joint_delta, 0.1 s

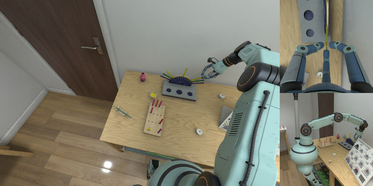R joints 18 62 47 25 76 5, 654 -114 157, 2 40 -92, 86 -48 -19, 16, tips 0 -16 146, 14 8 147, -14 8 147. Torso joints 317. Base. Head 12 57. Camera 37 225 756, 53 11 -84, 21 -98 0

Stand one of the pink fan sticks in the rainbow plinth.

R489427609478457513501t500499500i501501500m501499499 B500500500 E499499
